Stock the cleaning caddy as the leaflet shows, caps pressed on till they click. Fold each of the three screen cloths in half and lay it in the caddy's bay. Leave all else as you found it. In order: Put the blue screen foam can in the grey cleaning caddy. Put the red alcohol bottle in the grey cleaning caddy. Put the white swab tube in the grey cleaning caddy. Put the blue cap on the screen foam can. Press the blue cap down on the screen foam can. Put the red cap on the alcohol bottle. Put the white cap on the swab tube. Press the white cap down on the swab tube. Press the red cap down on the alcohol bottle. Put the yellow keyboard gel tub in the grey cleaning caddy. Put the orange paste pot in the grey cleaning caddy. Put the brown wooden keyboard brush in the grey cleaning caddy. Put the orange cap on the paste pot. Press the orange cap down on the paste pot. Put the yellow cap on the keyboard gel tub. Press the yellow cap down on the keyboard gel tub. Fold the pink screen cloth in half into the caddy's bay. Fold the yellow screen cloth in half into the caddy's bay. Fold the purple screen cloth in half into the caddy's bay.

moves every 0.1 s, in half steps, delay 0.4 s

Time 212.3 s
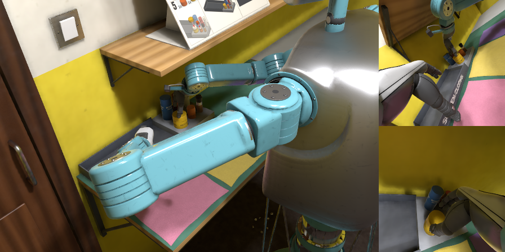C537 R475679515474597499487498599051t515514624i521580625m504580625e560645511 L455675453497593537509537408096t515512623i521394624m504394625e465604351

Rt500504500i500495500m500496500
Rt500504500i500495500m500496500
Rt500504500i500495500m500496500
Rt500504500i500495500m500496500
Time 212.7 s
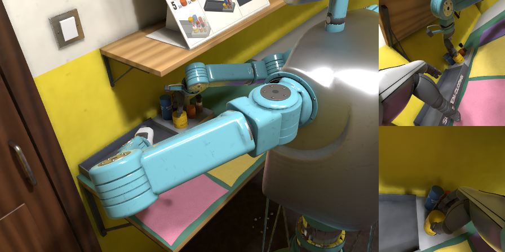C537 R475679515474597499487498599040t515519624i521574625m504575625e560645511 L455675453497593537509537408096t515512623i521394624m504394625e465604351

Rt500505500i500495500m500496500
Rt500505500i500495500m500496500
Rt500505500i500495500m500496500
Rt500505500i500495500m500496500
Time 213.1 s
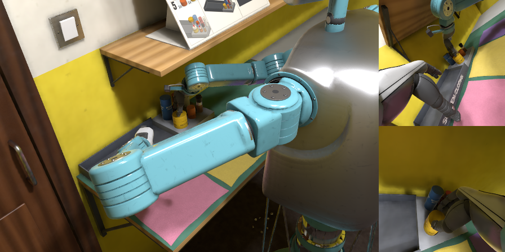C537 R475679515474597499487498599031t515523625i521568625m504570625e560645511 L455675453497593537509537408096t515512623i521394624m504394625e465604351

Rt500505500i500495500m500496500
Rt500505500i500494500m500496500
Rt500505500i500494500m500496500
Rt500505500i500494500m500496501
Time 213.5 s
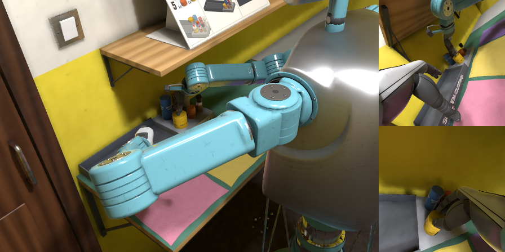C537 R475679515474597499487498599020t515529625i521562626m504565625e560645511 L455675453497593537509537408096t515512623i521394624m504394625e465604351

Rt500505500i500494500m500496501
Rt499505500m500495500
Rt499505500m500494500
Rt500505500m500494500
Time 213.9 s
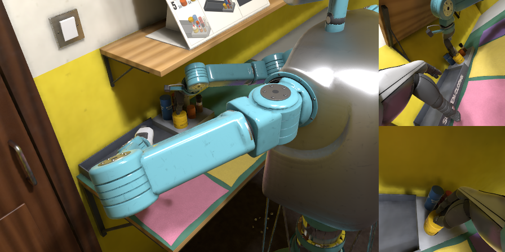C537 R475679515474597499487498599008t516534625i521555626m504560625e560645511 L455675453497593537509537408096t515512623i521394624m504394625e465604351

Rt500504499i500497499m500498499
Rt502515494i499490496m500495497
Rt502516494
Rt501510496i499493497m500498499
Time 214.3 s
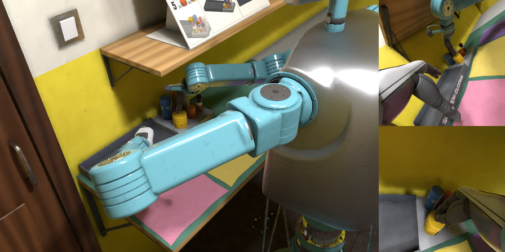C537 R475679515474597499487498599000t515539625i521551626m504554626e560645511 L455675453497593537509537408096t515512623i521394624m504394625e465604351

Rt501502500i500497499m500501501
Rt501502499i500497499
R500502500t501502499i500497499
R500504500
R500508500
R500510500
R500510500
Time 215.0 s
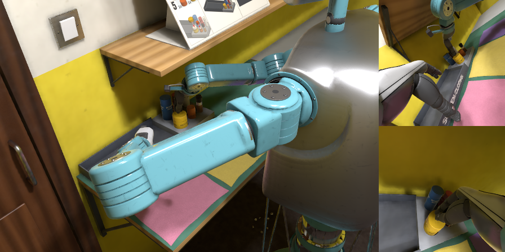C537 R475679515474597499487498599000t514542624i522551626m504552625e560645511 L455675453497593537509537408096t515512623i521394624m504394625e465604351

R502512500i500498499
R502516498
R502518498m500501501
R500520498
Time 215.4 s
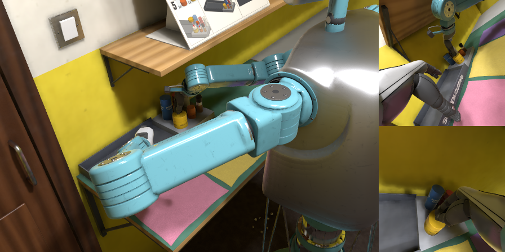C537 R474680515474596499487497599000t514542624i522551626m504551624e560645511 L456675453497593537509537408096t515512623i521394624m504394625e465604351

R500522498t501508497i499494498m500500501
R502524498t503521491i498486494m500496499
R502528496t505532484i497478489m500493497
R502528496t505532483i496478488m500493497
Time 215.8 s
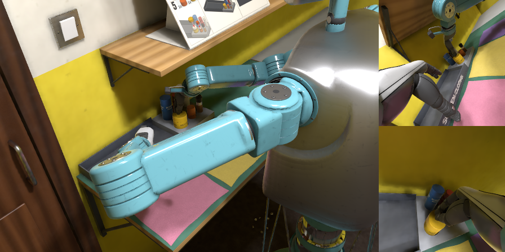C537 R475681515473596500487497599000t515542624i522551626m504550623e560645511 L456675453496593537509537408096t515512623i521394624m504394625e465604351

R502528496m501493498
R504528496t506527485
hold
hold
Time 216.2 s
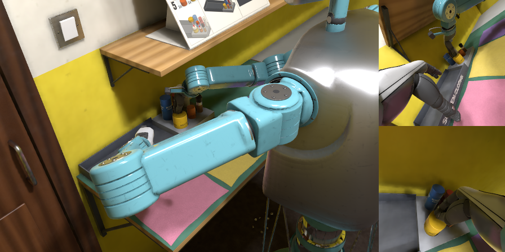C537 R474681516473596500487496599000t514547622i522549625m504549621e560646511 L456675453496593537509537408096t515512623i521394624m504394625e465604351

hold
R502522496
R502516496
R502504496
R502494496
R502490496
R500486498e497490506
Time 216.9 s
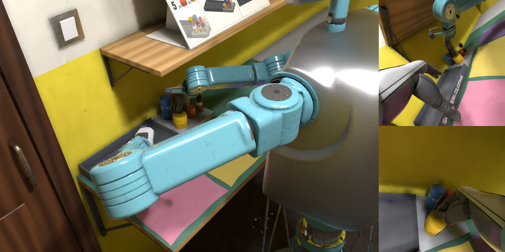C537 R474681516473596500487496599000t514548622i522549625m505549621e560646511 L456675453496593537509537408096t515512623i521394624m504394625e465604351

hold
hold
hold
R504500496t505524487i497481490m500493497 L500502496498496500500t500499500
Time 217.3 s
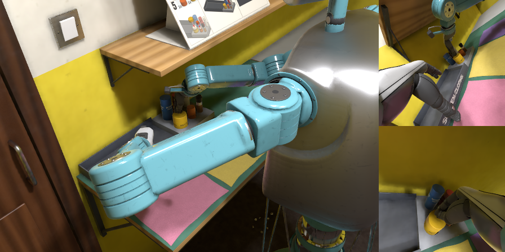C537 R475680515474597499487498599000t514548622i522549625m505549623e560646511 L455675453497593537509537408096t515512623i521394624m504394625e465604351

R507498489t504521490i497484492m500495498 L499506490498494498500t500498501i500502501m500503500
R512498481t503513493i499490495m499499499 L500512480496490496500t500496501m500501500
R517498472t501500498i500499499m499503501 L499516472493484495500t500495501m500502500
R520498464500498500500t500487501i501511502m499511503 L498518466491480493500t500496501i500503501
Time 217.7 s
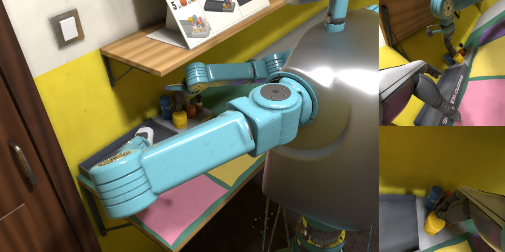C537 R475679515474597499487497599000t514548622i522549625m505549623e560644511 L455675453496593537509537408096t515512623i521394624m504394625e465604351

R521500455502496498500t499489502i499508502m499507503 L496522462489476493500t500492502i500505502m500503501
R519504450502492498500t499486502i501511502m499511502e502502498 L498524460489476493500t500498500i500503500m500502500
R514508446502486496500t500493501i499504500m500504500e496494502 L498524460489476493500t500496500i500506500m500507500
R510514445501482494500t501492500i499507499m500507499e494492503 L496524460489476493500i500506499m500510499
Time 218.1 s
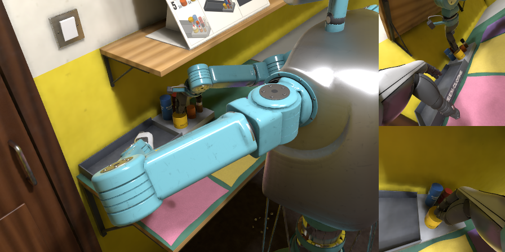C537 R477678510474597499487497599000t514546622i524550625m504551624e561646511 L455677449496594533519533408096t515507624i521396625m504396625e466604349

R507520439501478494500t501498500i498502499m501501500e488488501 L496524460489476493500t500497500m500511500
R505522437503476494500t501494500i499507499m501506500e484480504 L498524460489476493500t500497500m500505500
R505520437503476494500t501497501i499503500m501503500e480474502 L495524458489476493500t500494499i500503499m500505500
R505520437503476492500t501494501i500506500m500506500e478472498 L496524460489476493500t500492500i500504500m500505500
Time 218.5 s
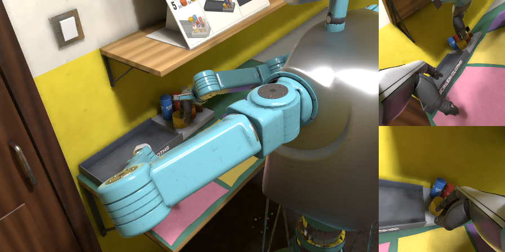C537 R481679500476597499479496598013t513533624i523560627m503561626e561647510 L454682440496597525536525410085t516503625i521404627m504400625e469605344

R505522439501476492500t501498501i499502500m500502500e479480490 L498524460489476491500t499495500i500505500
R505522439501476492500t500495501i500505500m500505500e484494484 L498524460489476493500t499495500i500506500m500505500
R503520437503474494500t500499500i500501500m500501500 L496524460489476493500i500505500m500505500
R505522437503474494500t500494500i500506500m500506500 L496522464489478493500t500497500i500505500m500505500
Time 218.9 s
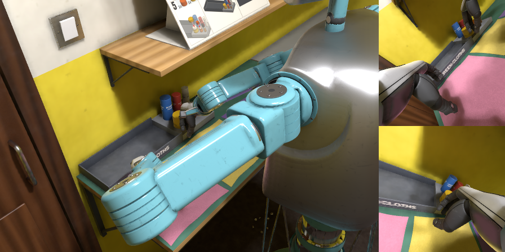C537 R482684486481598497463495593023t515528624i522566626m504566626e558643510 L453687431497599517553516416073t516498625i521409625m504409625e472606341

R505522437503476494500t500499500i500501500m500501500 L497518468491482495500t500496500i500506500m500505500
R505522437501476492500t500494500i500506500m500506500 L498512478494486497500t500496500m500504500
R503520439503476492500t500499500i500501500m500501500 L498508486496490498500t500496500
R504518443501478494500t500494500i500506500m500506500 L499504494t500499500m500501500
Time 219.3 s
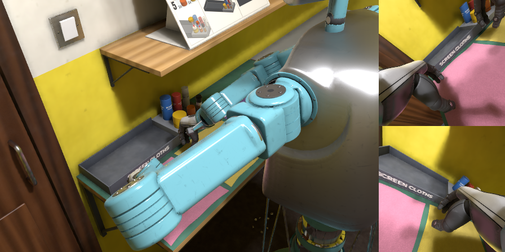C537 R484688473487599497447495584031t515524625i521570626m504570626e555641507 L453692422500600509567506426061t515492624i521415625m504416625e473606339

R505516453502482496500t500499500i500500499m500500499e502516468 Lt501492500i500506500m500503500
R504512465502486498500t500494500i500505500m500505500e505516475 Lt500499500i500501500m500501500
R502508478502492498500 Lt500496500i500503500m500502500
R501504490500496498500 Lt500502500i500497500m500499500
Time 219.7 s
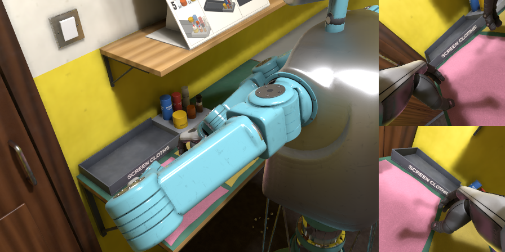C537 R485693460493600497433497574039t515520625i521574626m504574626e552642500 L452695418502600505574502433053t515488625i521420625m504420625e474606338

Lt500501500
hold
hold
hold
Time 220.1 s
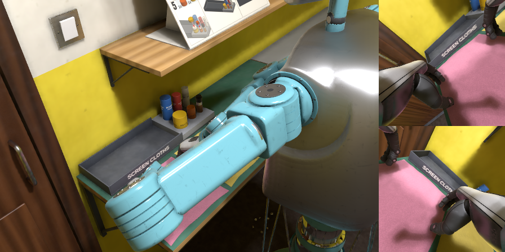C537 R485695454495600498426498568049t515515625i521579626m504579626e552645495 L452695418502600505574502433047t515484625i521423625m504422625e474606339

R498504500 L500504500
R498508502 L500508502
R500512502 L500514502
R500516502e510516495 L500516502
R500518502e513520493 L500516502
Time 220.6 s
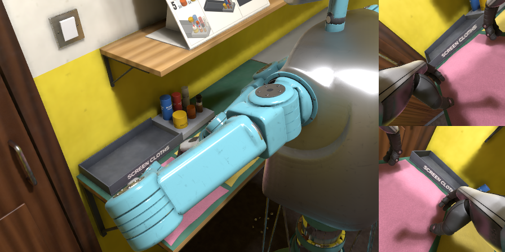C537 R485695454495600497426498567050t514514625i521579626m504579626e552645495 L452695418502600505574502433050t515486625i521421625m504421625e474606339

R500516504e511516493 L500516502
R500510502e508510495 L500512502
R500508500 L500510502
R500508500 L500506500
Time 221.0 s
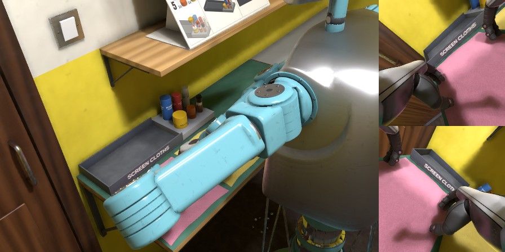C537 R485698454495600497426499567050t515514625i521579626m504579626e553646495 L452698418502600505574502433050t515486625i521421625m504421625e473607340

L500504500
hold
Rt501500500
Rm501500500
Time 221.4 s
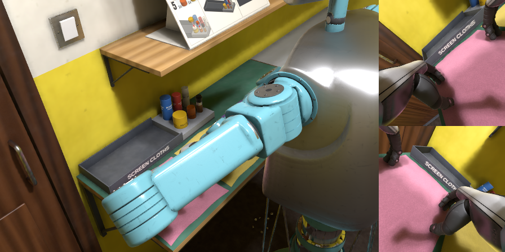C537 R485700454495600497426499567050t515514625i521579626m504579626e555649493 L453700419502600505574502433050t515486625i521421625m504421625e471608342

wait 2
R498504500t501504500i500498500m500499500 Lt500497500i500502500m500501500
Rt501510499i500494499m500497499 Lt501490499i500506500m500503500
Rt501516498i499490499m500495499 Lt501483498i500510499m500505499
Rt501518497i499490498m500494499 L498504500t501482497i500510499m500506499
Rt501513498m500495500 Lt501488498m500506499
Rt500505500i500497500m500495500 Lt500496500m500505500
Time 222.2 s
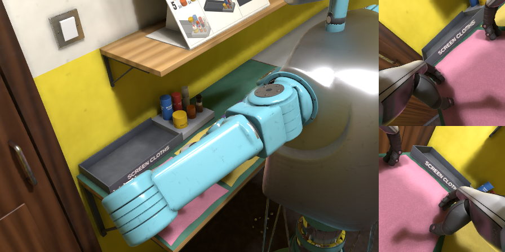C537 R485700454495600497426499567050t515514625i521578626m504579625e555649493 L453700419502600505574502433049t515485625i521422625m504421625e471608342

Rt500498501i500500501 Lt500502501
L502500498500500498500i500499500
Rt500496500i500502500m500498500 Lt499505501i500498501m500501500
Rt500493501i501504500m500501500 Lt499508501i500495501m500499500
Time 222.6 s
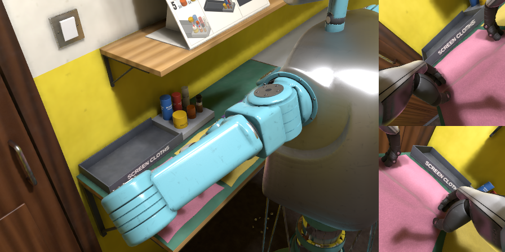C537 R485701454495600497426498567026t516530622i520568624m504574625e555649493 L452701419502600505574502433025t516469622i521432624m504426624e471608342

Rt499491501i501506500m500502500 L500502500t499509501i500494501m500497501
Rt499492501 Lt500509501
Rt499492501 Lt500509501m500497501
Rt499492501m500501501 Lt500508501
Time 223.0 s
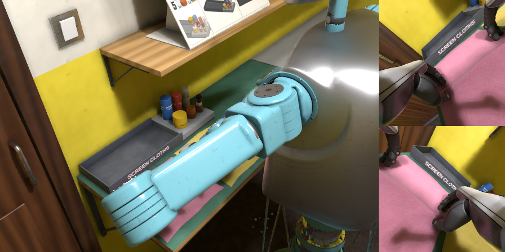C537 R485701454495600497426498567029t516527623i521569625m504573625e555649493 L452700419502600505574502432028t516472623i521431625m504428625e471608342

Rt499492501m499501501 Lt500508501m499496501
Rt500496501i500499501m500499501 Lt500505501i500502500m499499501
Rt500503500i500499500
Rt501509499i499496500m500498500
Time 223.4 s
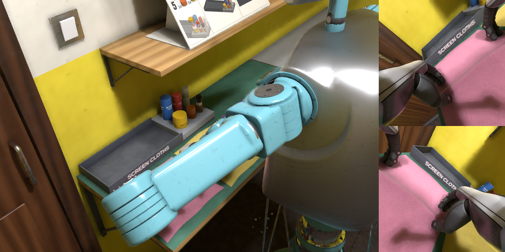C537 R485700454495600497426498567037t515523624i521574625m504574625e555649493 L452700419502600505574502433036t515478624i521426625m504427625e471608342

Rt501513498i499493499m500496499 Lt500503500
Rt501513498i499493499 Lt500499500i500502500m500503500
Rt501513496i500491498m500493498 Lt501492499i500505499m500503499
Rt500507498i500495499m500494499 Lt501484497i500509498m500505498
Rt500501500i500499500 Lt502478495i500512497m501508498
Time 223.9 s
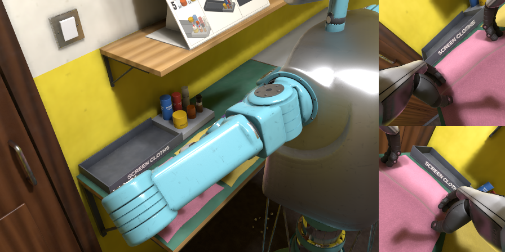C537 R485700454495600497426498567036t515523624i521573625m504574626e555649493 L452700419502600505574502432038t515480625i521428625m504426626e471608342

Rt499496502i500502501 Lt502481496
Rt499495502i500503501m500499501 Lt501493499i500504500
Rt499495502 Lt499502501i500499501
Lt499505501
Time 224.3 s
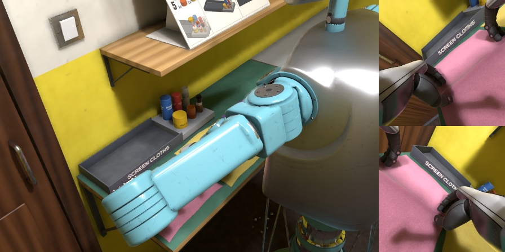C537 R485701454495600497426498567014t517538621i521564624m504569624e555649493 L453700419503600505574501432032t515478624i521432625m504429625e471608342

Rt500496501i500501501 Lt499508502i500496501m500500501
Rt500498501i500502501m500501501 Lt499508502i500496501
Rt500502500i500499500m500499500 Lt499507502i500496501
Rt500506499i500496499m500498500 Lm499500501
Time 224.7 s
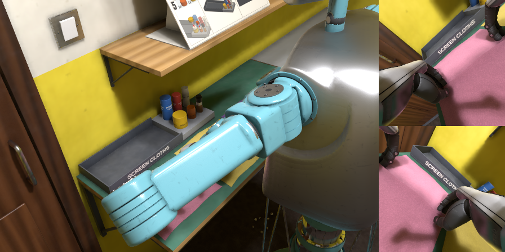C537 R485701454495600497426498567019t516533623i521566625m504568625e555649493 L452701419502600505574501433009t517461621i521440623m505434624e471608342

Rt500504499 Lt500504501i500499501m499500501
Rt501508498i500495499m500496499 Lt500502501i500498501m500498501
Rt501511496i500492498m500494498 Lt501493499i500504499m500501500
Lt502484496i500510497m500504499
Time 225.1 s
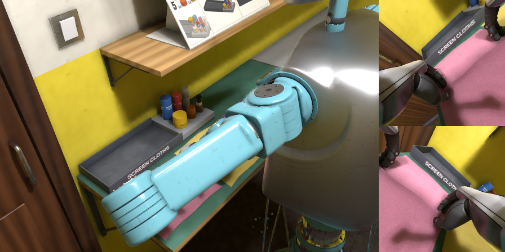C537 R485700454495600497426498567020t515532624i521567625m504568625e555649493 L452700419502600505574502433019t515469623i521436625m505435624e471608342

Rt500506498i500496499m500496499 Lt502480494i500513496m500506498
Rt500505499i500496499 Lt501483494i500510497m500506498
Rt501511496i500492498m500495499 Lt501489496i499507498m500506499
Rt501513495i500491497 Lt501490496m500504499
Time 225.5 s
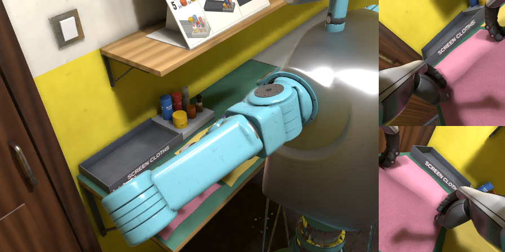C537 R485701454495600497426498567009t516540622i521561624m504566624e555649493 L453700419502600505574501432020t515469624i521434625m504435625e471608342

Rt501513495m500494499 Lt501489495i499509497
Rt501514494i499491496m500494498 Lt501488495i500510497m500503499
Ri499491497
Ri499490497m500494498 Lt501487495i500511497
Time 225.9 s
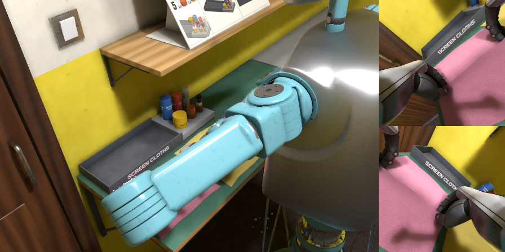C537 R485701454495600497426498567003t516543621i521559624m504563624e555649493 L453701419502600505574501433000t516456621i521443623m504441623e471608342

Rt501514494 Lm500503499
Rt501515494 Li499511496m500503500
Ri500489496 Lt502486494i499512496
Rm500494498 Li499512495m500503499
Rt502516493 Lt502485494i499513495
Lm501503499
hold
Lt502484493m501504499
hold
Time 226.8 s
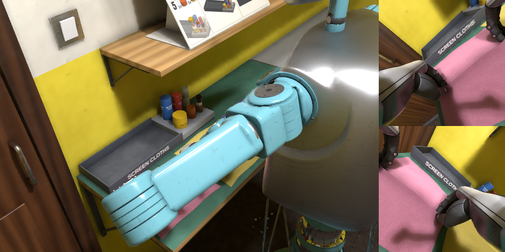C537 R485700454495600497426499567002t516543622i521558624m504560625e555649493 L453700419502600505574501433000t516456622i520443624m504445623e471608342

hold
L494500503505500506500
L491500507507500509500t501490496i500510496m500502499
L491500507511500513500t500502500i500502499m499497500
L494498505511500513500t499510502i501497500m499495501
L496498502t499514503i500494501m499492502
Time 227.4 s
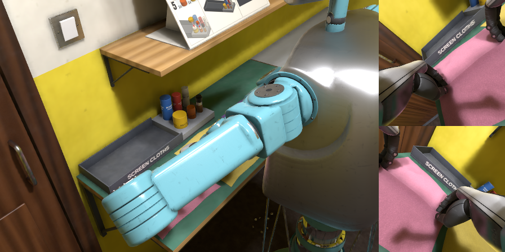C537 R485700454495600497426499567002t516543622i521558624m504560625e555649493 L453700419502600505574502433000t516456622i520443625m505445624e471608342

L496500504502500504500i501495501m500495501
L496500504t500509501i500494501m500494501
L498500502t500507500i500497500
Lt501507500
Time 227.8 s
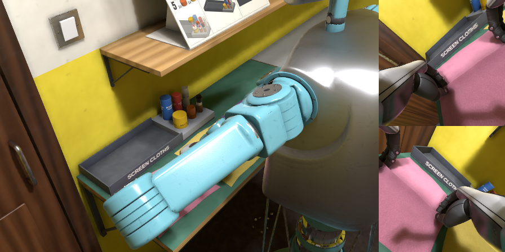C537 R485700454495600497426499567002t516543622i521558624m504560625e555649493 L451700420494599512573513433003t515460623i521442624m504442624e472609341

Lt501506500
hold
L500502500
Lt500503501
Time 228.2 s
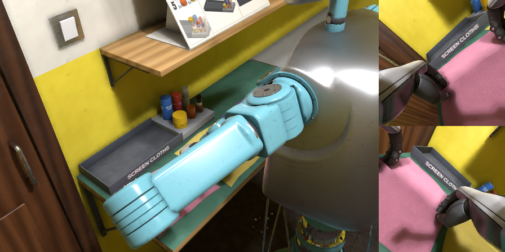C537 R485700454495600497426499567002t516543622i521558624m504560625e555649493 L450700421493599513573514433019t515470624i521436625m504435625e472609342

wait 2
L498504500495500492500
L498504500488500485500t500502501
L498506502486500483500
L498504502486500485500t500499500i500502500m500502500
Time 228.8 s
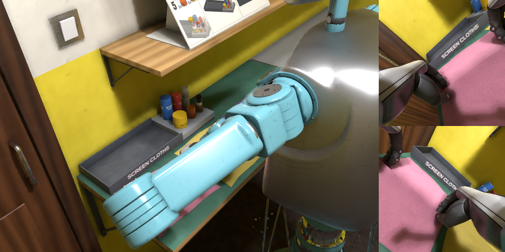C537 R485700454495600497426499567002t516543622i521558624m504560625e555649493 L450700421493599513573514433022t515472624i521435625m504435625e472609342

L500504500491500489500t500494499i500504499m500503499
Li500504499
Lt500501500i500498500m501500500
hold
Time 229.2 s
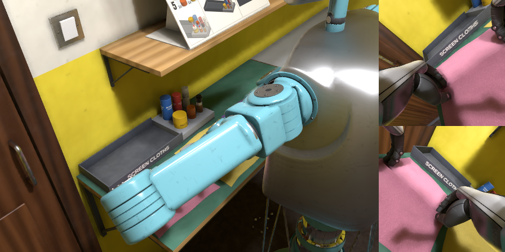C537 R485700454495600497426499567002t516543622i521558624m504560625e555649493 L450700421502600505574502433021t515471624i521435625m504435625e470609343

Lt500501500i500499500
Lt501493498i500505499m500503499
Lt501485496i500510498m500505499
Lt500501500i500498500m499500500
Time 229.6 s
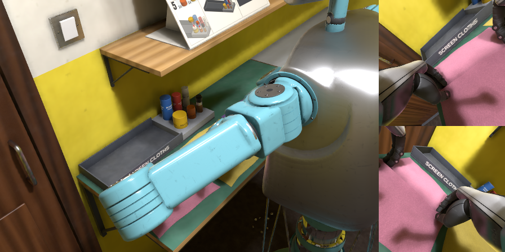C537 R485700454495600497426499567002t516543622i521558624m504560625e555649493 L450700421505600503574498432017t515468624i521437625m504435625e469608344

Lt500497500i500501500m500502500
Lt500493498i499504499m500504499
Lt502484494i499511496m500507498
L502502498t502485494i499510496m500507498
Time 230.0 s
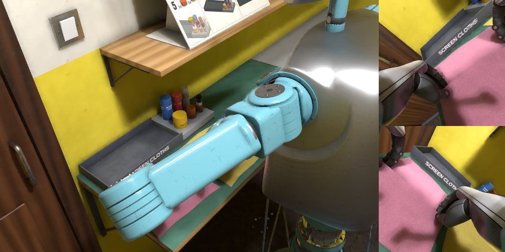C537 R485700454495600497426499567002t516543622i521558624m504560625e555649493 L450700421505600503574498433006t516461622i521442624m504437624e470608344

Lt499509503i501495502m500498501
Lt500502501i500500501m500497501
Lt501495499i500505499m500500501
Lt500506502i500498501m500499502
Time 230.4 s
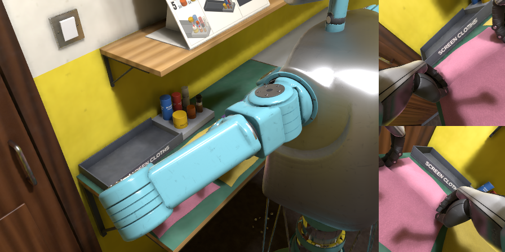C537 R485700454495600497426499567002t516543622i521558624m504560625e555649493 L450701420505600502574498433001t516458621i520444623m504440623e470608344

Lt499507502
L500502500t500499500i500501500m500499500
Lt501489497i500508498m500502499
Lt502484495i500510497m500503499
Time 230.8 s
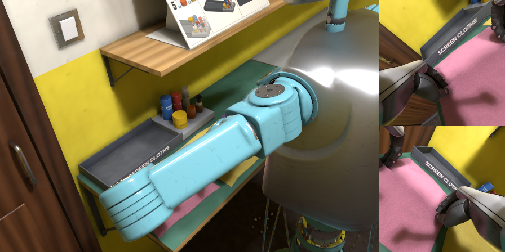C537 R485700454495600497426499567002t516543622i521558624m504560625e555649493 L451700420505600502574498433002t516459622i520444624m504440624e470608344

Lt501489496
Lt501484494i499510496m500505499
Li499511495m500505498
L502502498t502483493m500505498
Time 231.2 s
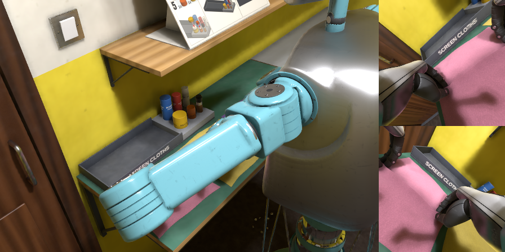C537 R485700454495600497426499567002t516543622i521558624m504560625e555649493 L451700420505600503574498433001t516459623i521445624m504441624e470608344

Li500512495m501506498
Lt502483493
Li499513495
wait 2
Lt502483492
hold
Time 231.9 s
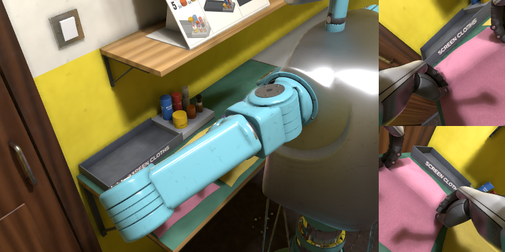C537 R485700454495600497426499567002t516543622i521558624m504560625e555649493 L451700420505600503574498433000t516457623i522444624m505442624e470608344

Li499514495m500505498
hold
hold
Lt502482492m500504498
L500502500
